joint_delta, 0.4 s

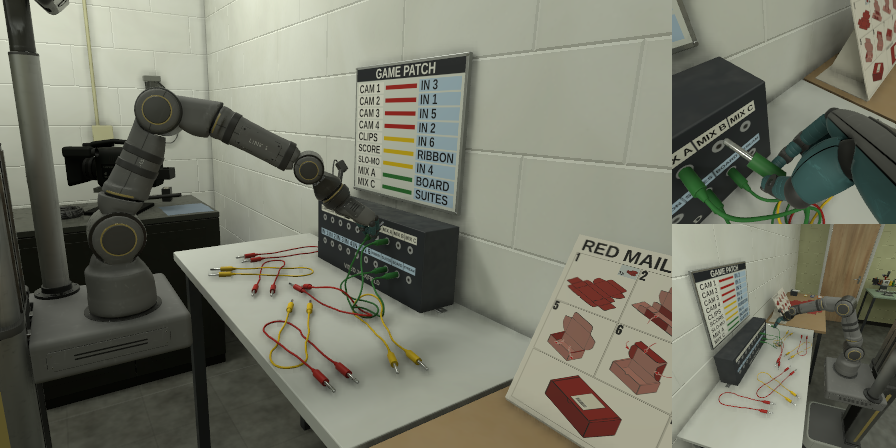R joints 1 16 -23 102 12 21 58, 573 -166 189, 53 36 -76, 33 -92 -21, 3, tips 13 27 104, 13 48 105, 6 38 53. Torso joints 534. Base. Camera -21 -996 459, 50 83 -24, 86 -51 1

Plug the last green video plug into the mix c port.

R373620347445425496779497t502510498i502490497m500499500
